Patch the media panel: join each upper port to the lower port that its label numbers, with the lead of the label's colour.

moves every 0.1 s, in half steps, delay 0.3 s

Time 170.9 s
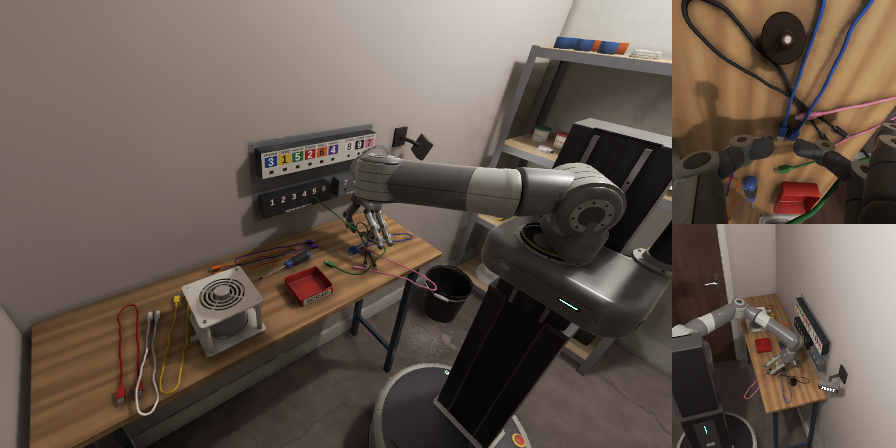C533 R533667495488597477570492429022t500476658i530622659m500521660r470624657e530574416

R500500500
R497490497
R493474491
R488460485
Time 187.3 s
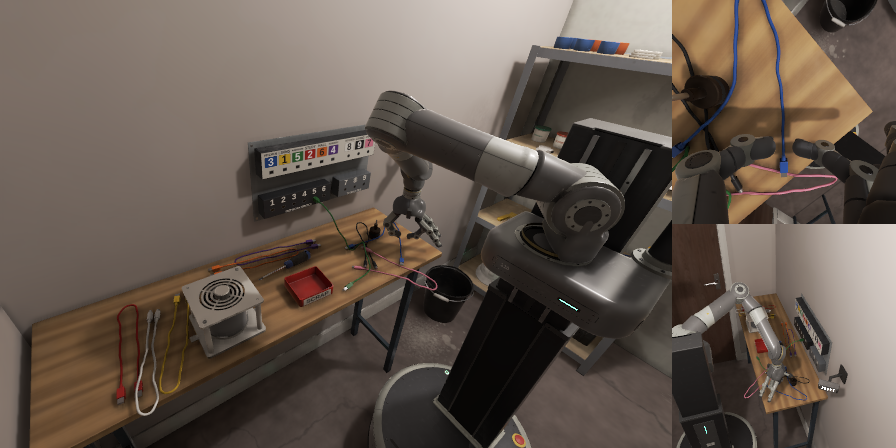C533 R575665496503600500598497479020t500477658i530624657m500521660r470624657e534542424

R494488442443488509500
R496522454455490507500
R496552471469494503500
R497562484
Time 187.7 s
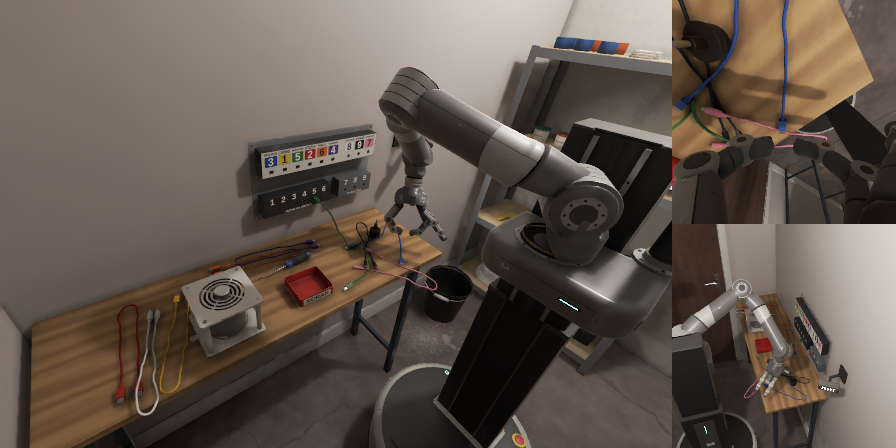C533 R574657485499595469599497488022t500476658i530624657m500521660r470624657e541533432

R500552496496500500500
R501530498
R503510499
hold
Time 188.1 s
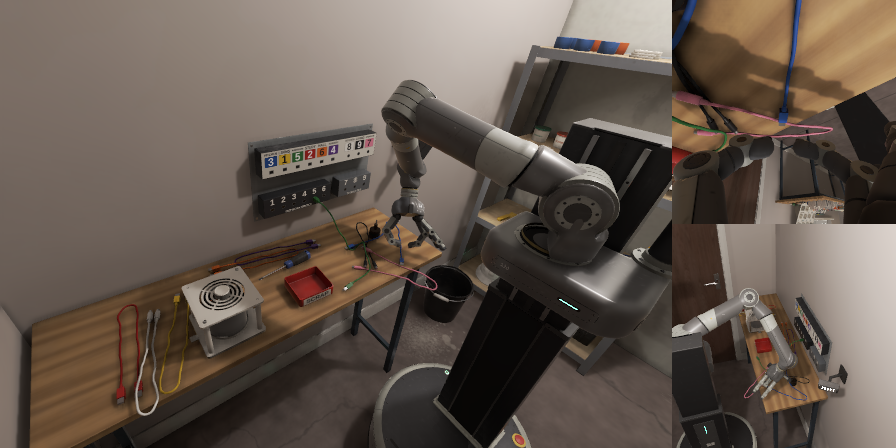C533 R573667479499587451600497492022t500476658i530624657m500521660r470624657e546540444

hold
hold
hold
R499520497
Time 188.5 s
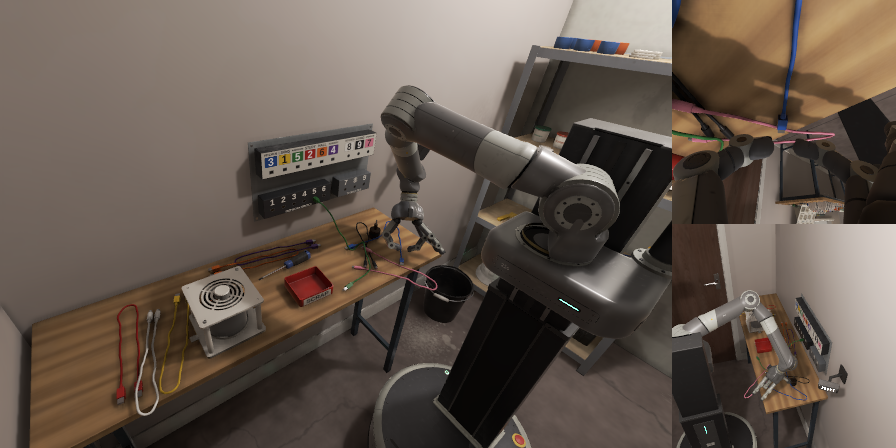C533 R573669479499587451600497492022t500476658i530624657m500521660r470624657e546543445

R500538494497498501500
R501542496
R503536499
R501530496
R501526498
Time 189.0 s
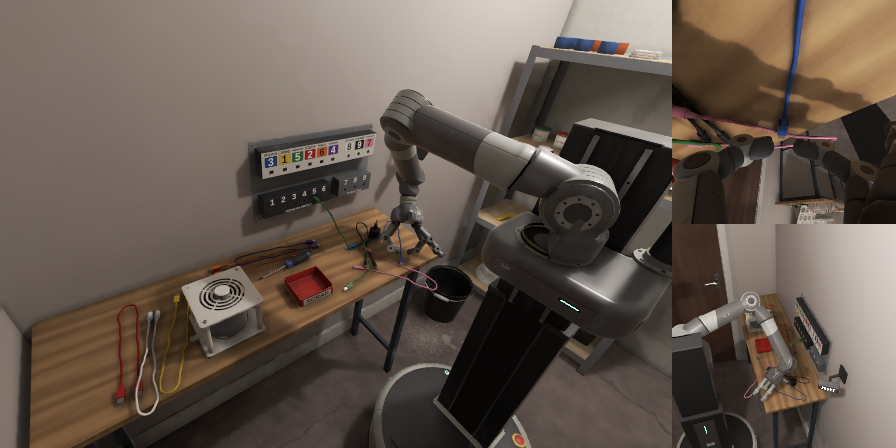C533 R573674478499587450600497493022t500476658i530624657m500521660r470624657e546547446

R500514500
R502506501t500500501i500498502
Ri500499502
hold
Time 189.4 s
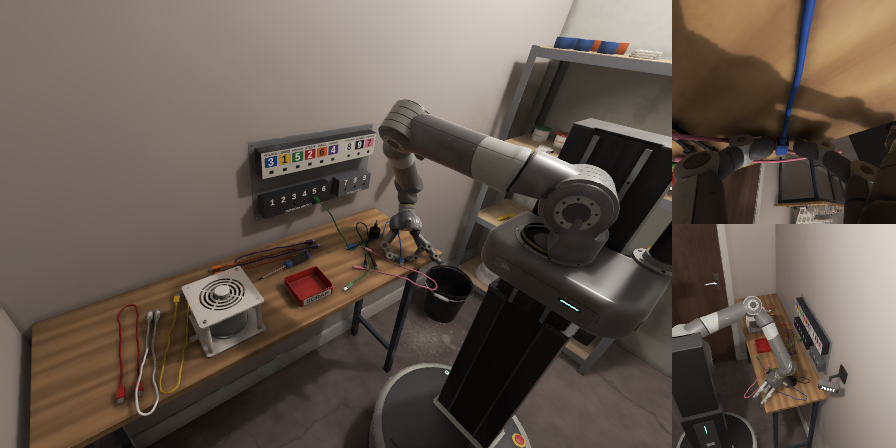C533 R573681478499586450600498493022t500476657i530625656m500521660r470624657e546552448

Rt500503501i500500501m500496500
Rt500504501m500495500
hold
Rt500503501m500495500
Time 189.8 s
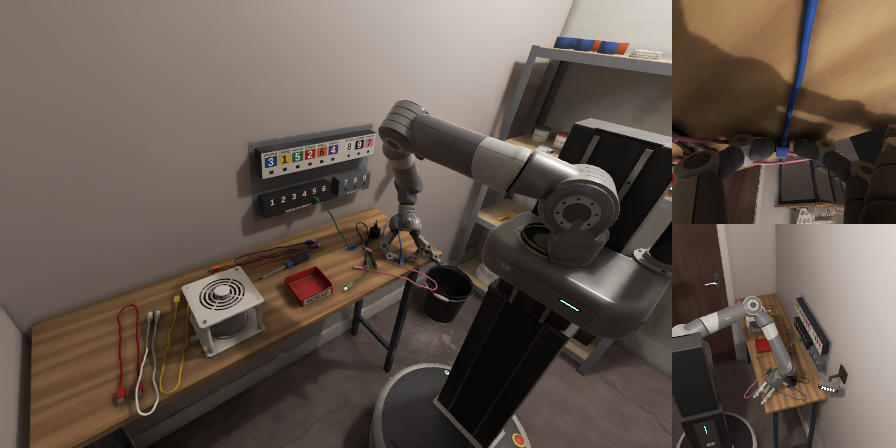C533 R573681478499587450600498493021t500477657i530626656m500521660r470624657e546552448

Rt500503501m500495500
Rt500498501m500500501
Rt500505497i500498502m500489494r500498503
Rt500512493i500494505m500479486r500495504
Rt500518489i500491508m500471479r500493506
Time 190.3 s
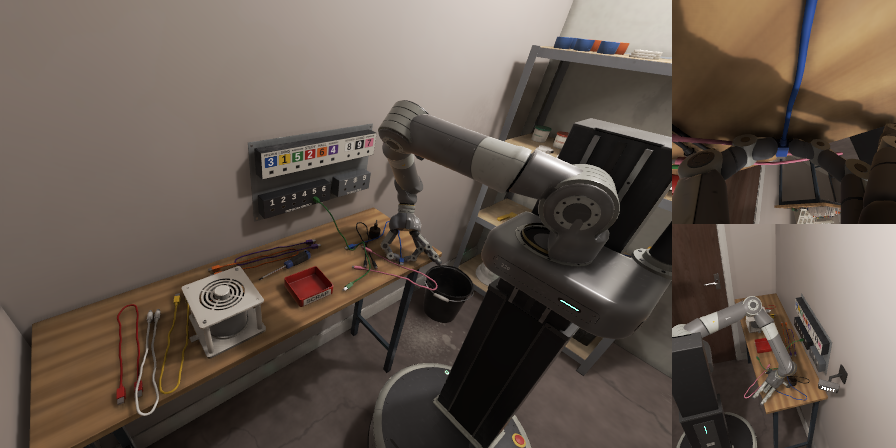C533 R573681478499587450600497493012t500480657i530625657m500515660r470624657e546552447

Rm500473481r500492506
Rt500519490i500493506m500472481r500492506
Ri500491507r500492506
Ri500491507r500492505
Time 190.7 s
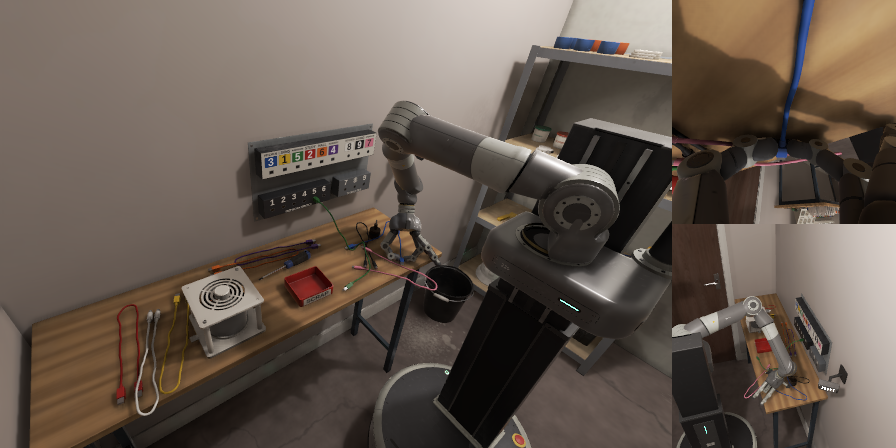C533 R573681478499587450600497493009t500481656i530623658m500513658r470619661e545552447

R498500499r500492505
R498482499r500492505
R497458501i500492506m500471480r500492505
R499436508500494500500i500492506r500492504
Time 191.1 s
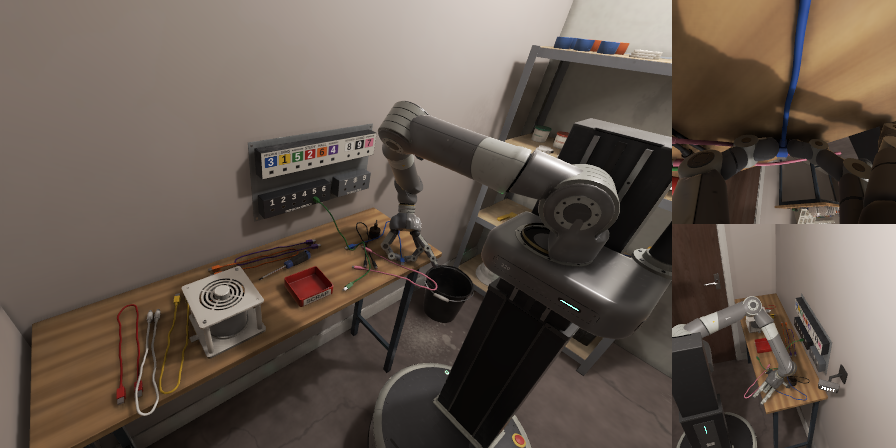C533 R574681478499587451600496492008t500482656i530621660m500513659r470609668e545552447

R498424516501490496500t500515491i500492505m500475484r500491504e497454480
R497414531501484492500t500514492i500492505m500476485r500492504e496458477
R497408544502478490500t500516491i500492505m500473483
R497404550502474488500t500518489i500492505m500471480r500498501
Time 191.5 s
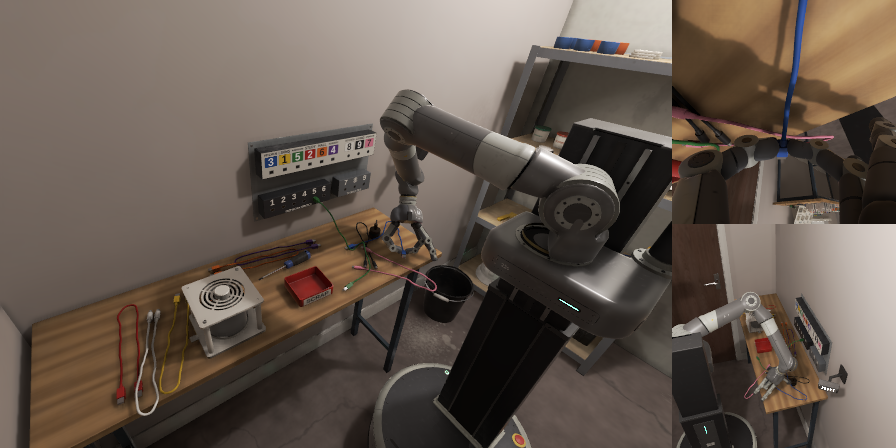C533 R573670480501587451600496495008t500482656i530612667m500514659r470600674e545546446

R496402552503472486500i500492504
R489398547506470485500
R484396539505468487500
R479392528503466486500i500496502
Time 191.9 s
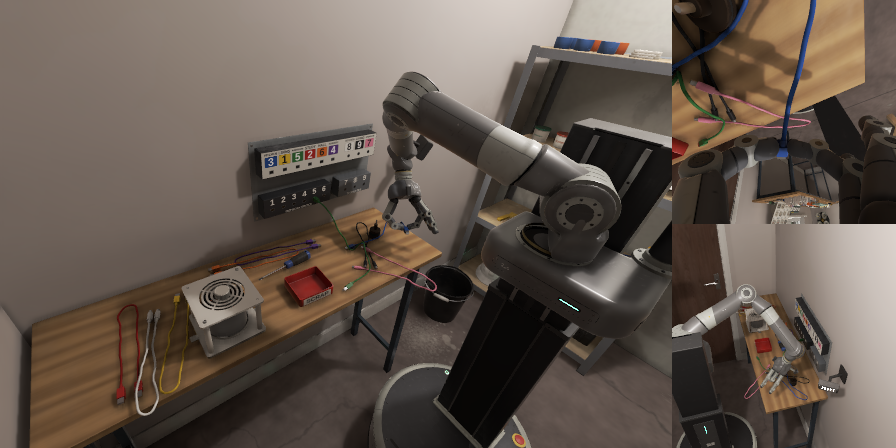C533 R573650489516588455599488512008t500482656i530602673m500514659r470594677e545536440

R476392519503468486500
R469392510502468488500
R466392505502468488500
R465392502502466488500
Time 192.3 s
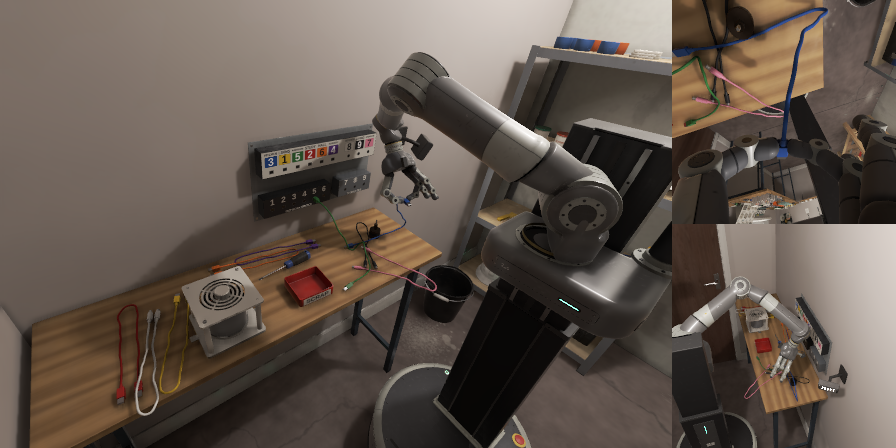C533 R570626497534587464591478534008t500482656i530597676m500514659r470594676e545526434

R465394502502466488500
R465392502504468489500
R465392502504468489500
R464392499504468489500
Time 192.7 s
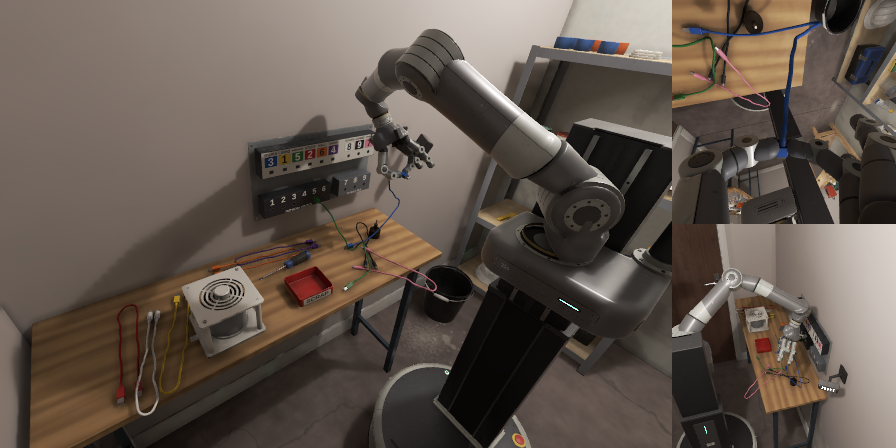C533 R563603498549584477578470555008t500482656i530595677m500513659r470594676e546515423

R460394498504468489500
R456396492506466489500
R452398485505466491500
R448402474503466491500
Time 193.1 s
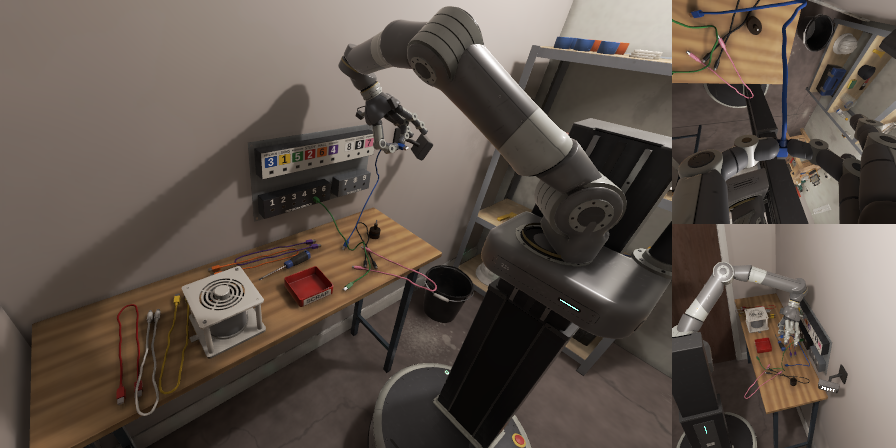C533 R555579499559581493560462570008t500482656i530595677m500513659r470594676e548507414

R442410466502464490500
R436416459502464490500
R434420454503464491500
R433426452503464491500
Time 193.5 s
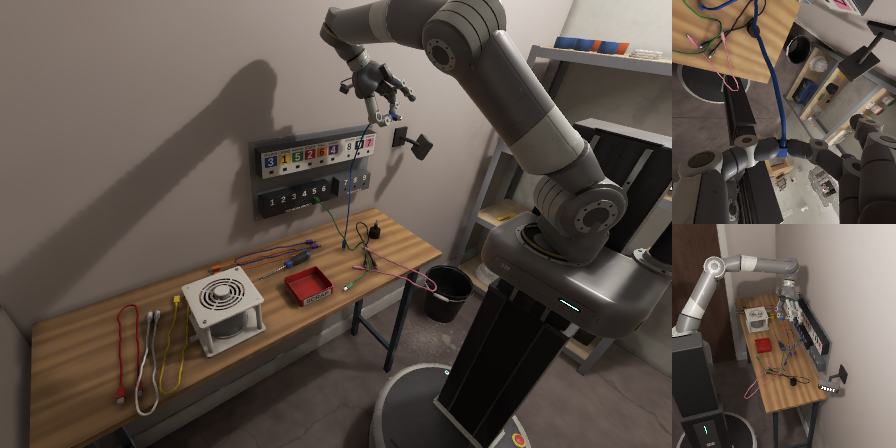C533 R545557495563577512537456582008t500482656i530595677m500513659r470594676e552500404

R430432448502464490500
R423448444501462492500
R417462437501460492500
R415478430499462491500
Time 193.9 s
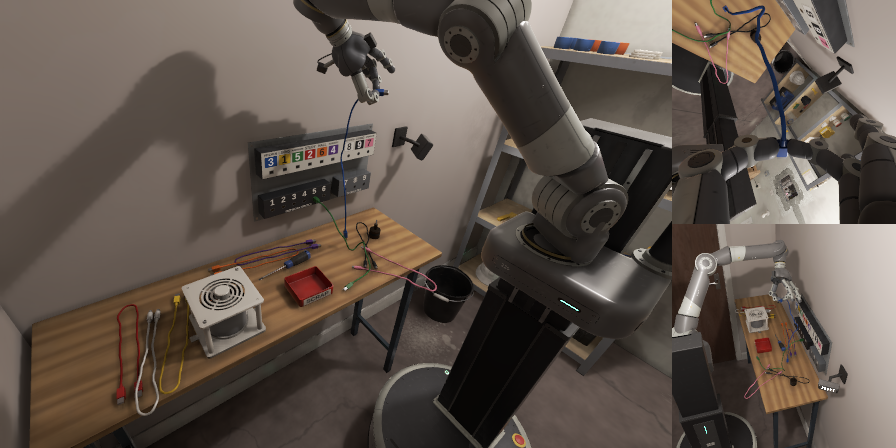C533 R530539486561572532510453588008t500482656i530595677m500513659r470594676e554496393

R415492430499462491500
R414500432498462493500
R415504430498462493500
R414504428498462493500
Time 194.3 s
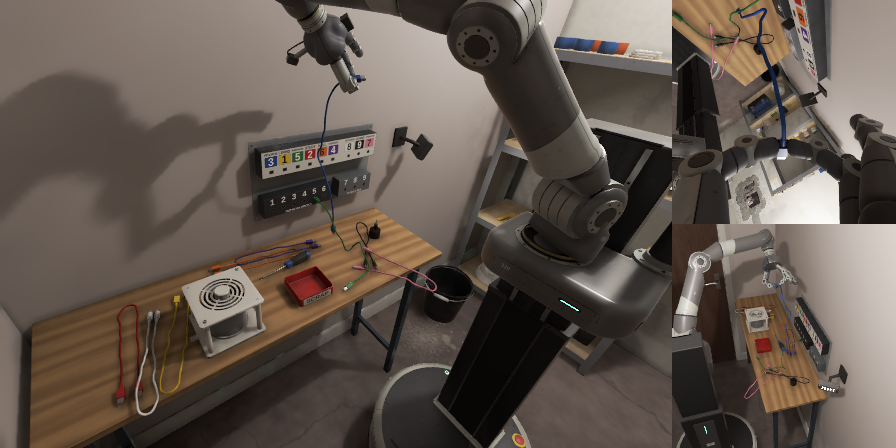C533 R511532472553569549481453586008t500482656i530595677m500513659r470594676e555496383

R414506428498462493500
R414508432498460493500
R416516433500458494500
R422538439500454494500
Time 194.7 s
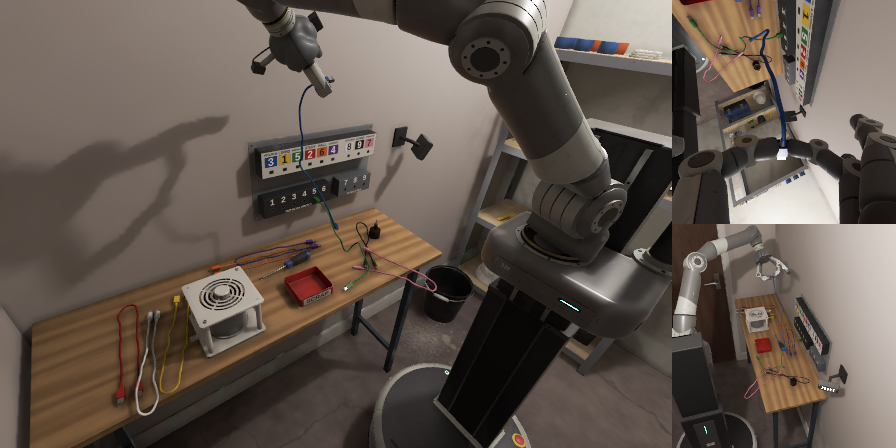C533 R491532456541566563453456577008t500482656i530595677m500513659r470594676e553498375

R433562452499452491500
R455584473496454492500
R475602493495456492500
R493610508492456493500
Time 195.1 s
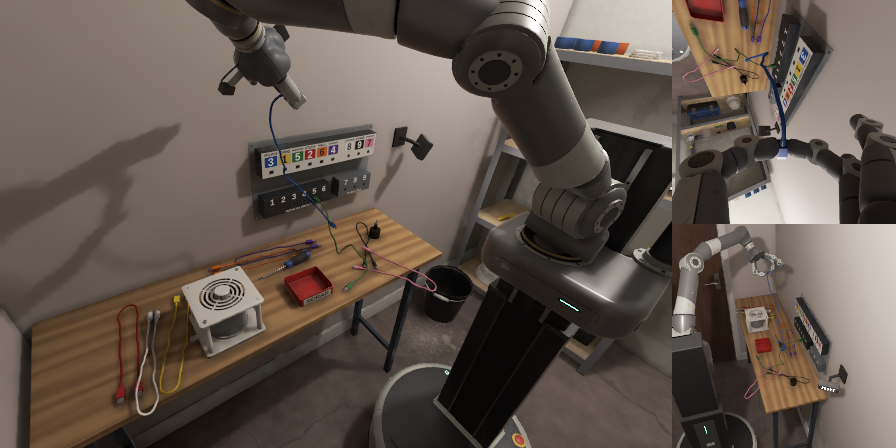C533 R473539443522564573428460557008t500482656i530595677m500513659r470594676e552501369

R505610517490456492500
R516608527490458492500
R521606535490458492500
R527606538490458492500
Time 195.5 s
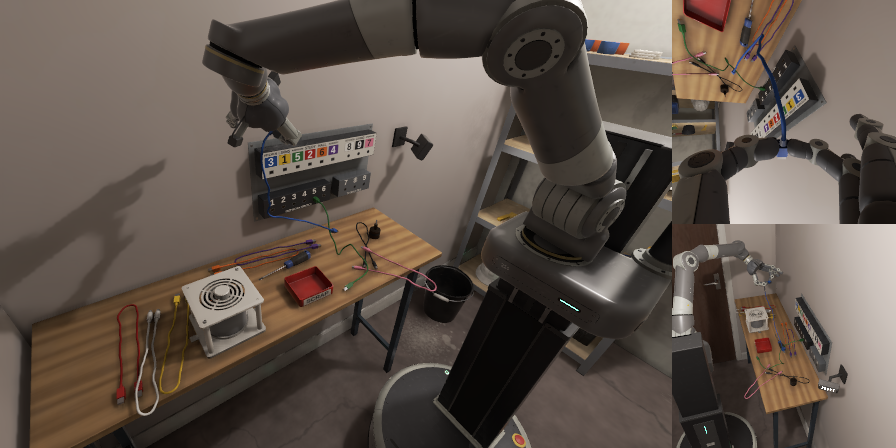C533 R467561442502566575410468531008t500482656i530595677m500513659r470594676e558497365

R532604540489458490500
R535602543489460490500
R534600547489460490500
R534598551489460490500
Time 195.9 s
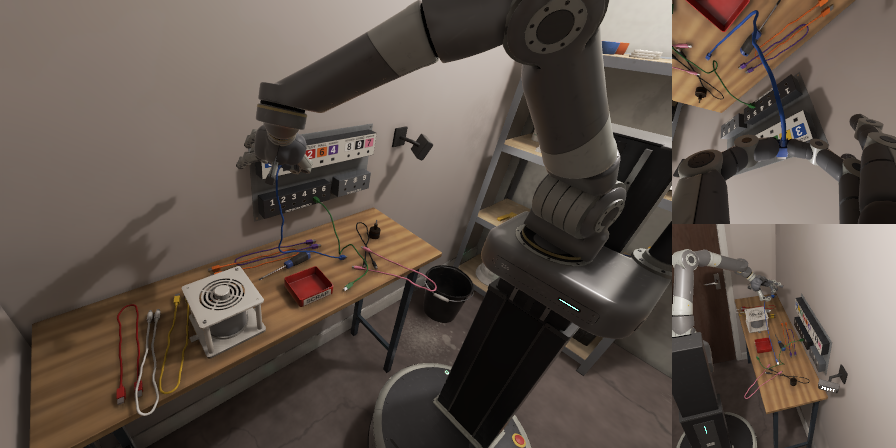C533 R470585448484571568403477502008t500482656i530595677m500513659r470594676e563491369

R536594554490460488500
R538586554490462488500
R536578554489466490500e490506586
R534570551489470490500e492510591
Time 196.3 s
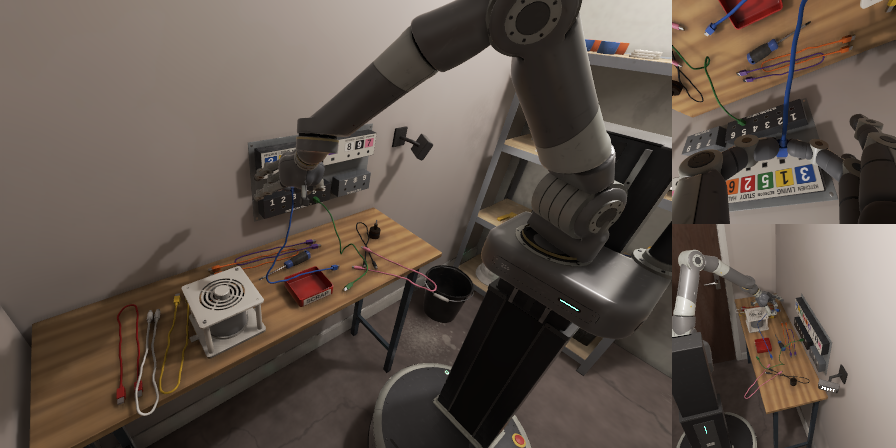C533 R477607458472578556405485473008t500482656i530595677m500513659r470594676e562490379

R531564548492472488500e498512597
R528560545493472489500e504514604
R521560548493474491500e505522608
R510560553493478491500e504532610
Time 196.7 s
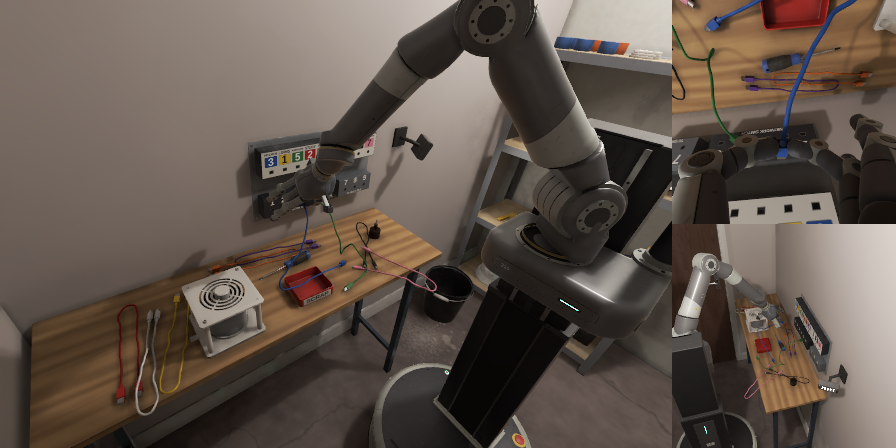C533 R483624469467584543414491451008t500482656i530595677m500513659r470594676e559492395

R497550550496486494500e501536590
R485534541
R485518522
Rm500472482
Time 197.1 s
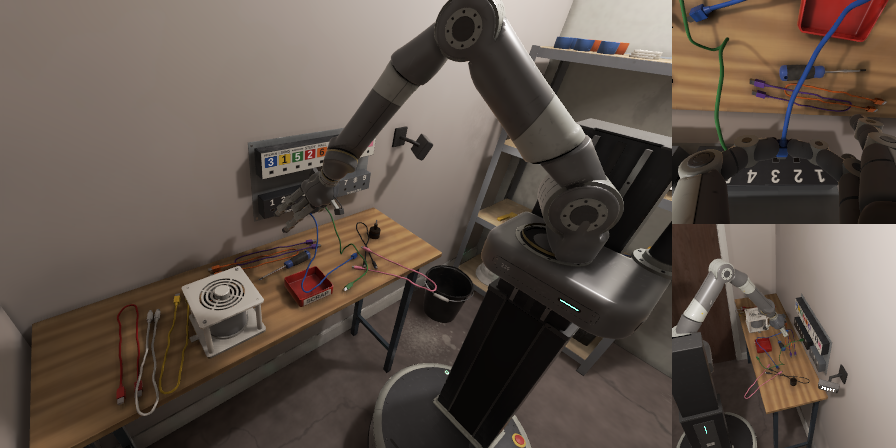C533 R486637479466588534423495436008t500482656i530595677m500513659r470594676e559497418

Rt500515491i500498501m500476486r500498501
R500498500t500512493i500495502m500481489r500494503
Rt500509495m500486493
Ri500516491r500516492
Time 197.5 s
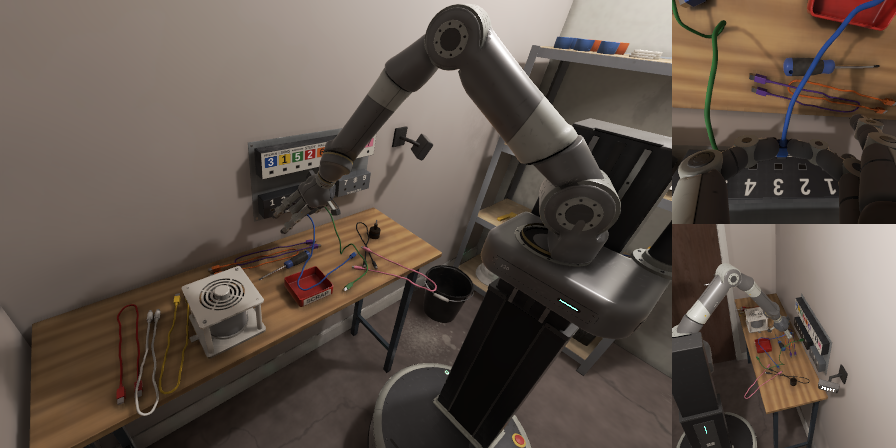C533 R484641484466588533424495435008t500482656i530595677m500514659r470594676e558502425

Ri500519490r500519490
Ri500519489r500519489
Ri500518488r500518488
Ri500516488r500517488
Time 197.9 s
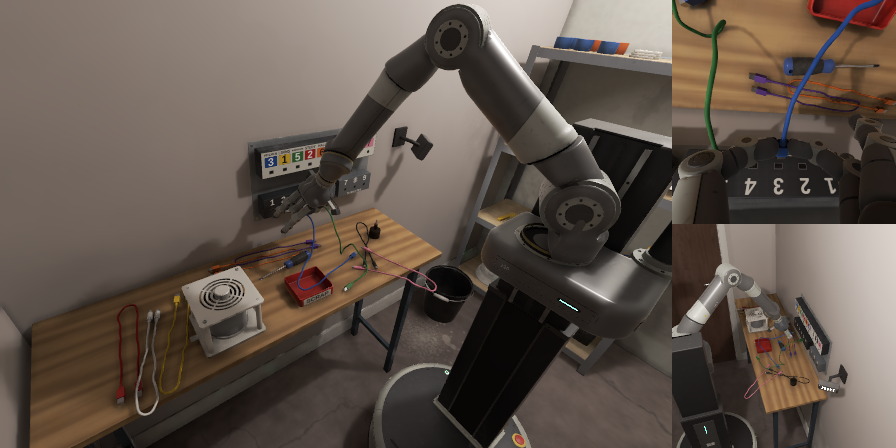C533 R484641484466588533424495435009t500482656i530598675m500514660r470598675e558502425

Ri500513490r500513490
Ri500508493r500508493
hold
hold
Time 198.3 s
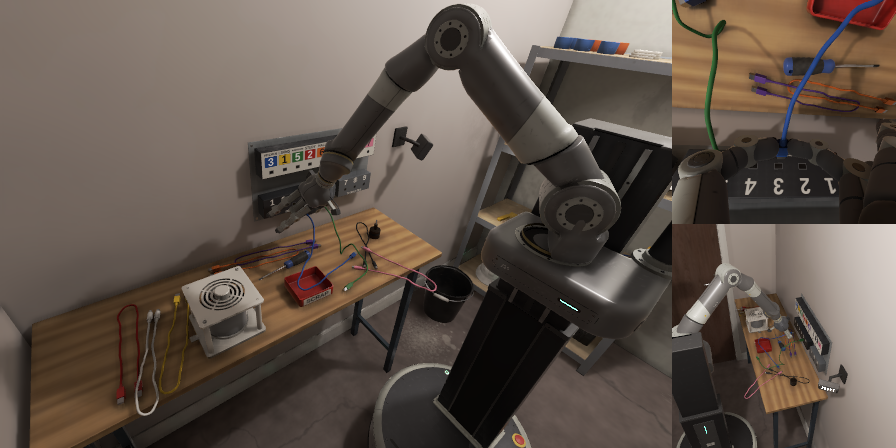C533 R484641484466588533424495435009t500482656i530621660m500514660r470621660e558502425

hold
R488500515497502497500
R479500528494504493500
R479500533494506493500
R481500527
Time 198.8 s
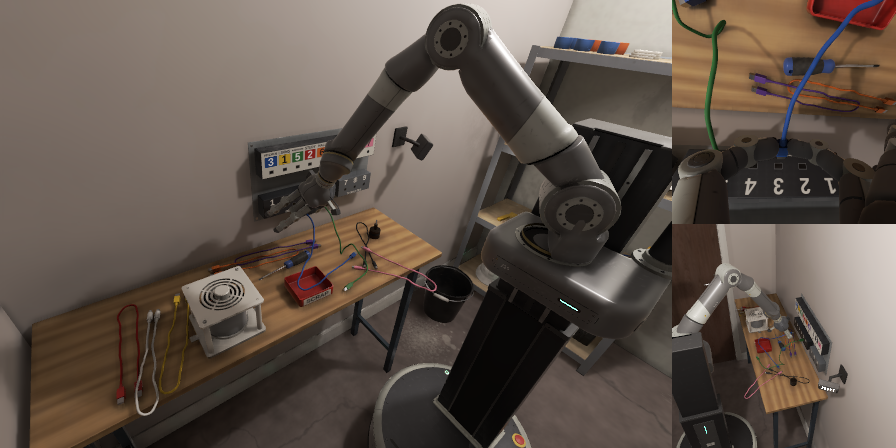C533 R484641484466588533424495435009t500482656i530626655m500514660r470626656e558502425

R485500518498500499500
R487498517
R490500516
R491500512
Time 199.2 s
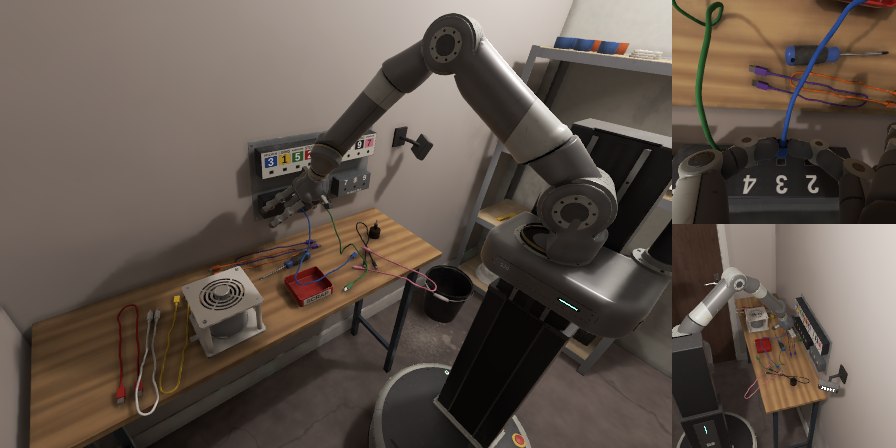C533 R479641490471590531422496438009t500482656i530627655m500514660r470626656e559507434

R495498507500498500500
hold
hold
hold
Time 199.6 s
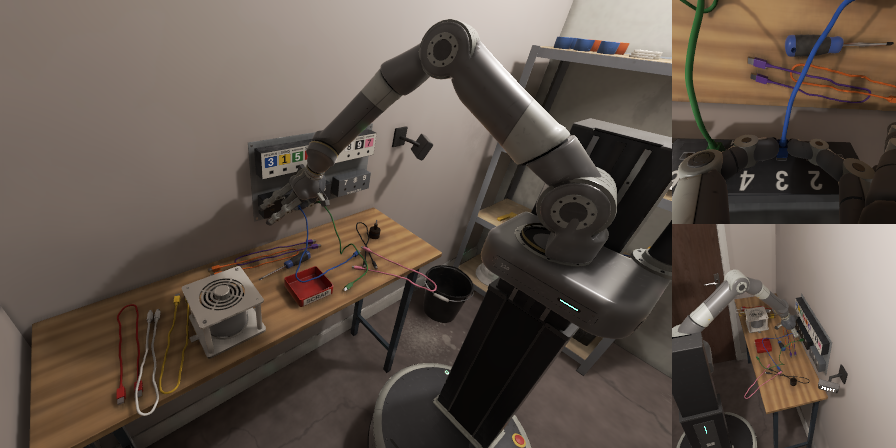C533 R477641493471591530422495438009t500482656i530627655m500514660r470626656e559509437

hold
hold
hold
R500500500
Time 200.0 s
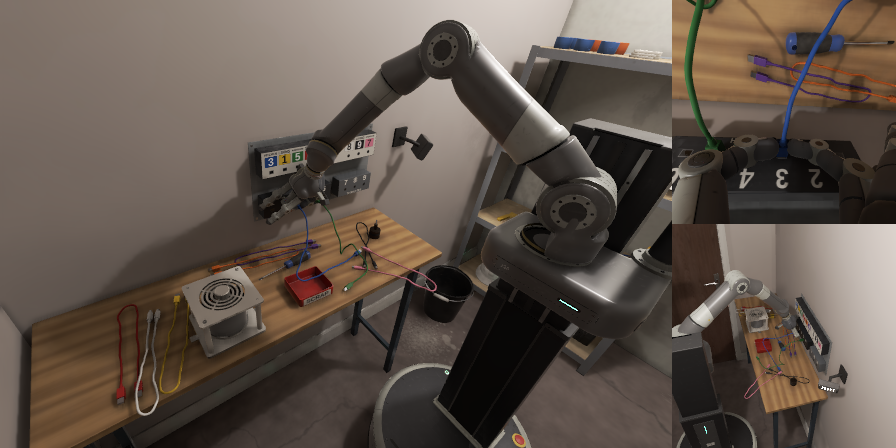C533 R477641493470591530422495437009t500482656i530627655m500514660r470626656e559509438

R499502504500498500500
R495502509500494500500
R493502512500494500500
R492502516502494501500
R489504517502492501500
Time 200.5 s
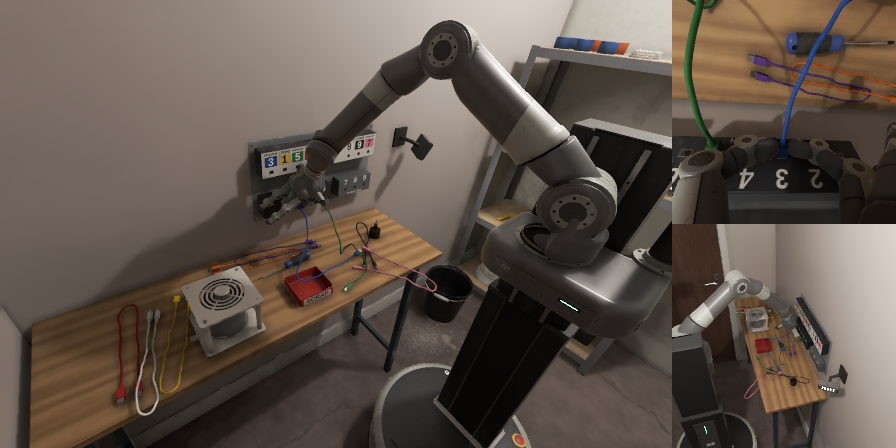C533 R477641493470591530423495437009t500482656i530627655m500514660r470626656e559509438

R489504519500492500500
R489502517
hold
hold
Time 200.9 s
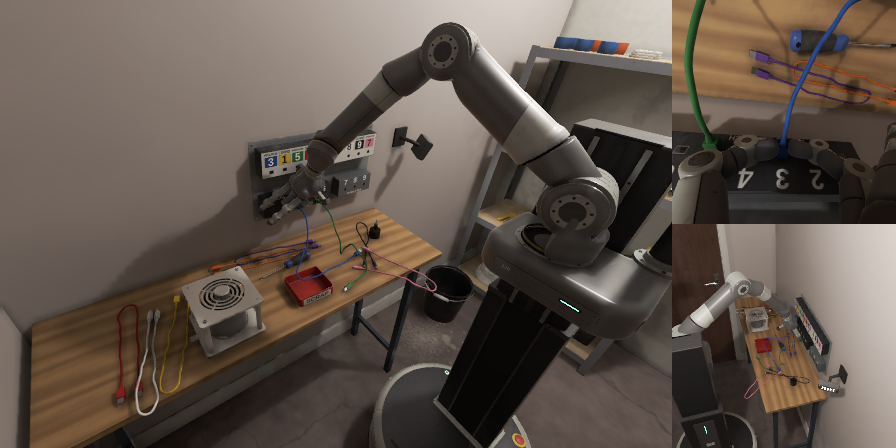C533 R476641495469591529426496433009t500482656i530627655m500514659r470626656e560510441

hold
R495498507t500505498m500492497
R501498503t500499500m500499500
R500500500500500500500t500498500m500501500
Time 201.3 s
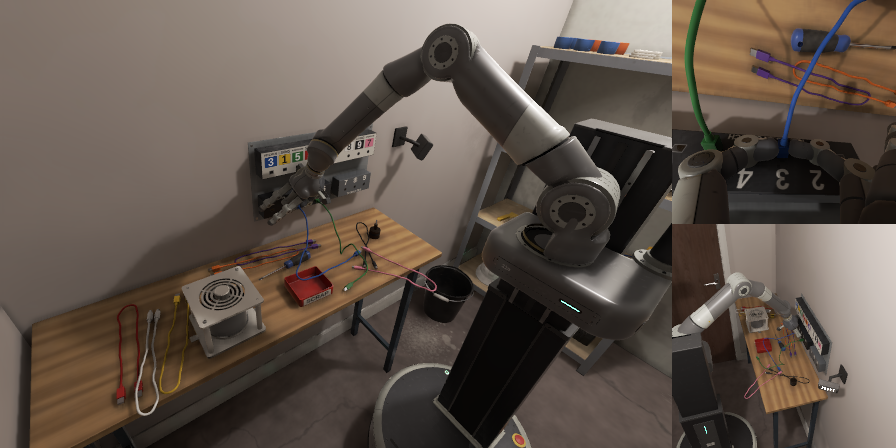C533 R476641495468591528427496432009t500482656i530627655m500514659r470626656e561511442

R501502498503504499500m500501500
R505504493503504497500
R507502486503504497500
R511500483503504497500t500499499
